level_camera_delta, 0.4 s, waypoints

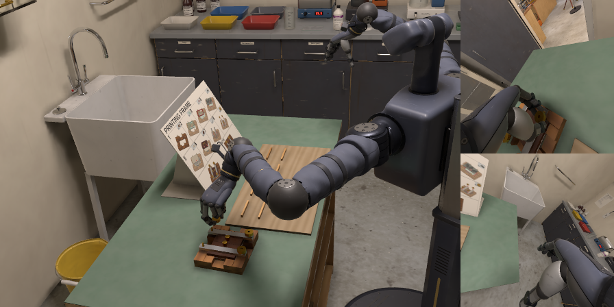R 364 673 1831, 0 100 0, -66 0 76, 96, tips 15 -12 123, 21 106 124, 4 106 125, -13 107 122, -28 104 102. L -118 888 1178, 0 100 1, 78 -1 62, 17, tips 15 -28 124, 24 -60 125, 6 -61 125, -10 -43 56, -22 -42 51. Base. Camera 966, -4 50 87, 100 8 0

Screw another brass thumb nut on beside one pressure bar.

R500500500 L486503489499467500485t502487497i499508498m500505498r500500500l500500500 B500500500
